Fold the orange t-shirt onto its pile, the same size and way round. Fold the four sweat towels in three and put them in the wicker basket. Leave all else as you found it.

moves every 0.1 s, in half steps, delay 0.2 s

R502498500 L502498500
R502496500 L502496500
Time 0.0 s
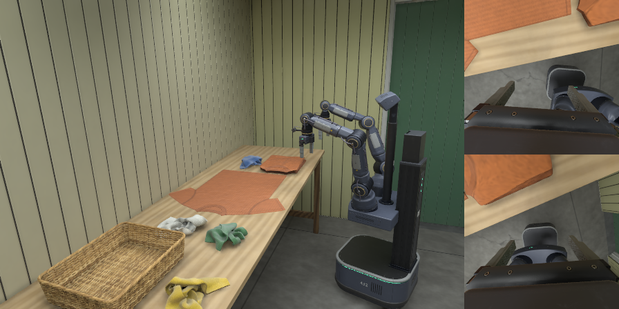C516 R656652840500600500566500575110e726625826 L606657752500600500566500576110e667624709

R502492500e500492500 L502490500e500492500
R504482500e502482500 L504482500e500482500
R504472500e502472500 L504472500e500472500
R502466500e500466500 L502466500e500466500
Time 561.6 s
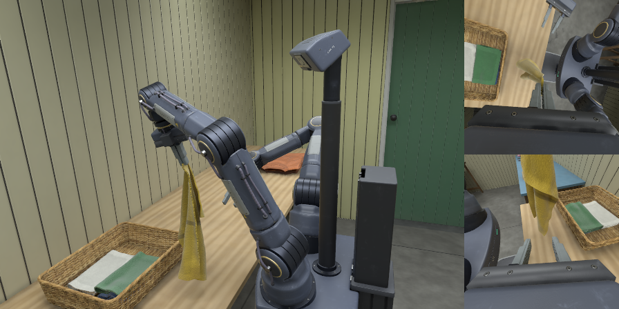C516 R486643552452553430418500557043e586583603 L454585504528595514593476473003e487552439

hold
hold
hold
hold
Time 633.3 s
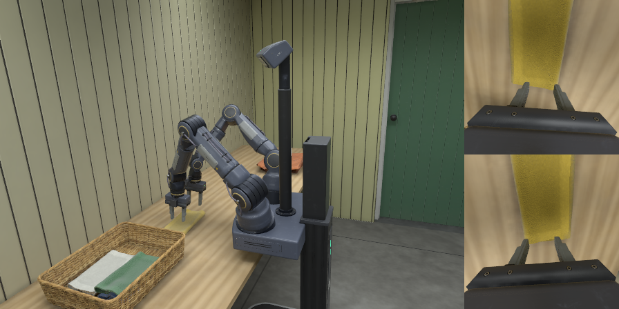C516 R438691661490599503407489534052e494575679 L422691618490599503593510466050e454570577

R517514491502500502500 L518514493500500502500
R510506495 L510506495
hold
hold
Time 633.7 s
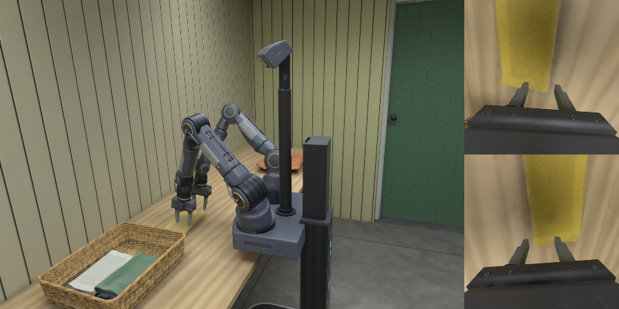C516 R443695658487599505407486534052e493574676 L428695615488599504593513466053e457569580

hold
R502510498 L500510500
R504522498500500500503 L502522500502500502503
R504528498498502500500 L502528498
R506526498498502500504 L504528498
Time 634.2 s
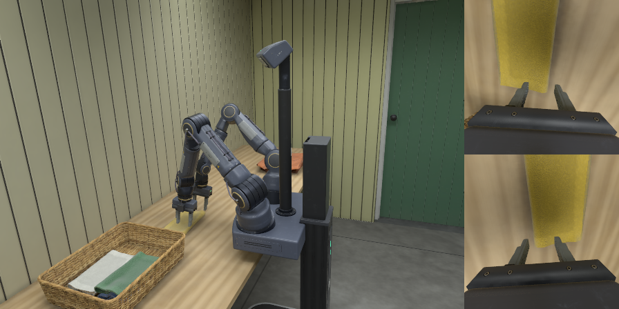C516 R444696658487599505407486534052e492574675 L428696615487599504593513466053e457569581

R506524498500502500500 L502526498
R504520498 L502520498
R502512498500502500500 L502512498
hold
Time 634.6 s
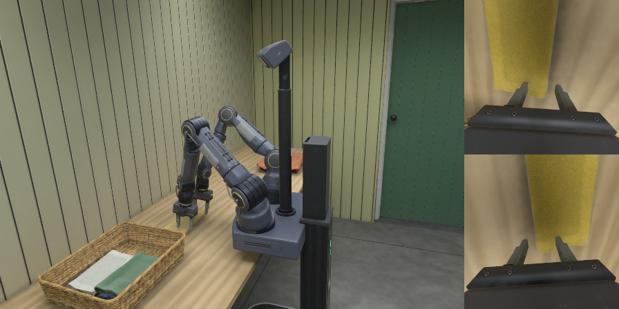C516 R444702658487599504407486535056e489577674 L428702615487599505593514466056e456573585

hold
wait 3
R502500500
R502502500 L500500500
R502504500 L500504500
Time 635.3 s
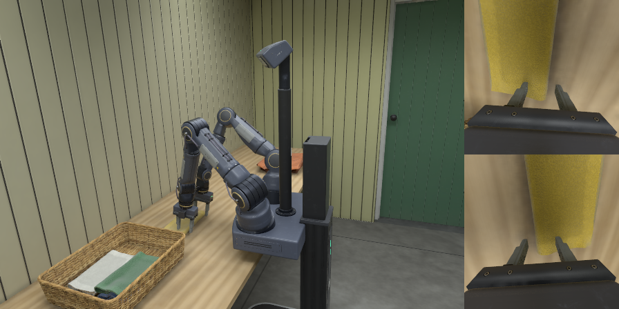C516 R444703658487599504408486536056e487578674 L428704615487599505593514466056e456574586

R500504498
R500504498 L502504498
R500504500 L502504498
R502504500 L502504498
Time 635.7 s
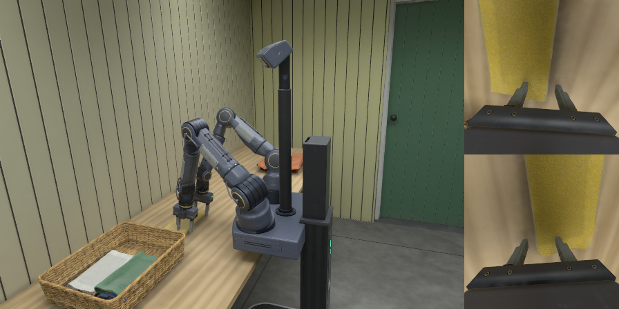C516 R444704658487599504408486536056e487578674 L428704615487599505593514466056e455575586

R502504500 L500504500
R502504500 L500504500
R500504500
L500502498
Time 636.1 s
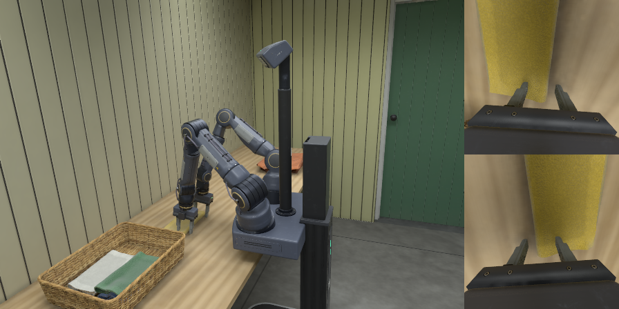C516 R444705658487599504408486536056e486579673 L428705615487599505593514466056e455575587

R500504498 L500504500
L500504500
R500504500 L502504500
R502504500
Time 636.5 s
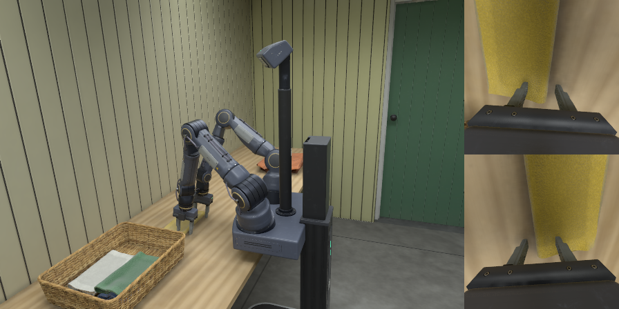C516 R444706658487599505408486536056e486579673 L428706615487599505593514466056e455576587

hold
R500502498500500500493 L500500500500500500493
R496500500 L496500500
R494500502500500500486 L494500500500500500486
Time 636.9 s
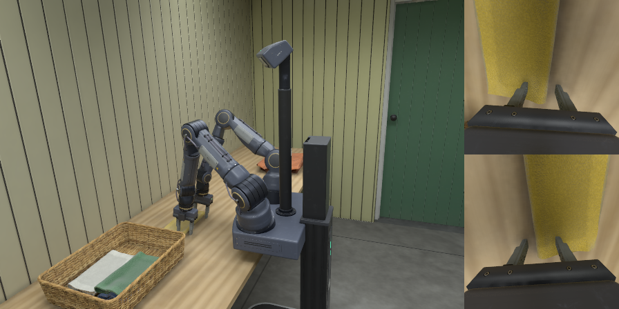C516 R444707658487599505408486536056e485580673 L428707615486599505593515466056e455577588

R494500502 L494500500
R496500500500500498487 L494500500500500498492
R496500500 L494500502
R496502502500500500491 L494500502500500500491
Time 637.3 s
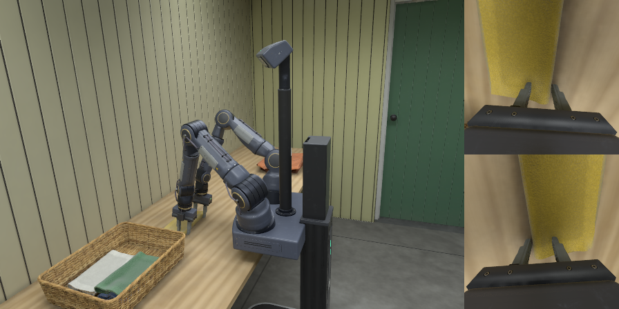C516 R442707658486599505408486536037e485580673 L427706616486599505593515466037e454577587

R494502502 L494500502
R494502502500500500492 L494502500500500500493
R494502502 L492502501
R492502505500500498490 L490502501500500500490
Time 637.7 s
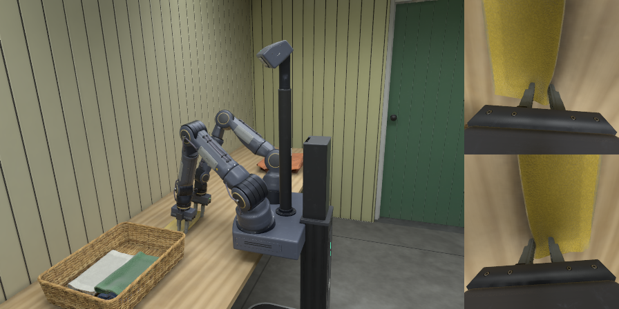C516 R441706659486599505408485536022e485581674 L425706617486599505593515466023e453577587

R484500507500500500490 L484500503500500500490
R488502507500500500493 L486502503498500498493
R494502504500500500494 L492502501498500500493
R500504502502500498495 L500504498500500500495
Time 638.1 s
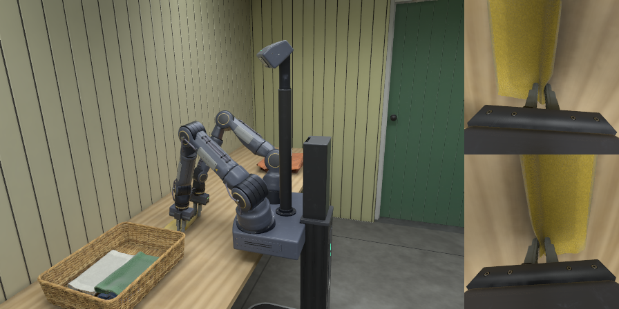C516 R438706660486599504408486536010e485582675 L423706618486599505593515466010e452578586

R500504502502500500495
R500502502500500500495
R502502502
R502504502
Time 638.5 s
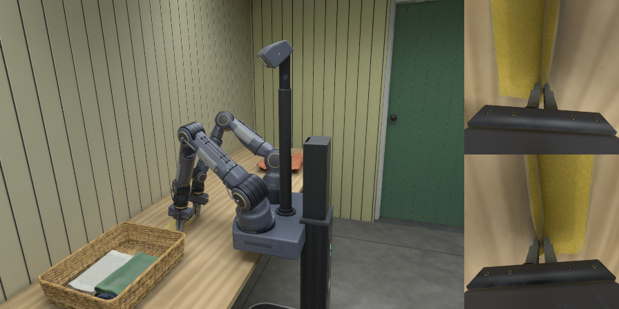C516 R438706660487599505407486535009e485583676 L422706618487599505593514466008e451578585

hold
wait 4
R502496502 L502496498
R502488502 L502488498
R502476502502502500500 L500476498
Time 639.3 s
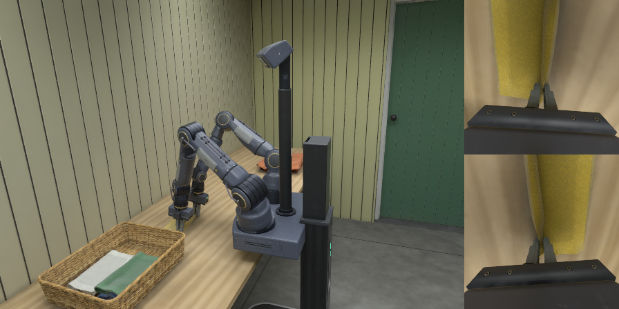C516 R438706660487599504407486535009e485583676 L422706618487599505593514466008e451578585

R500464502 L500464498
R498450502502500500500 L498450498500502500500
R498444502502500500500 L496444498
R496440502 L492440501498502500500
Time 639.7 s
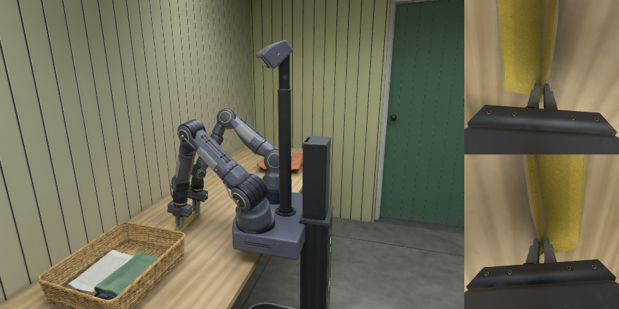C516 R437701660487599505408486536008e487580676 L422701618487599505593514466008e452576583

R494440502 L490440501
R490438503 L488438503
R488438503502502498500 L486438501500502498500
R484438503 L484438501
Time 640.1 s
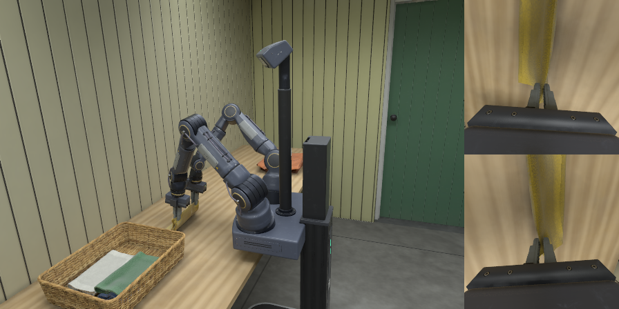C516 R436688661487599505408486536008e494574678 L420688618487599505593514465008e455569576

R482440501500500498500 L480440501
R480440503 L478440502
R480444503 L478444502
R476442500 L476442500
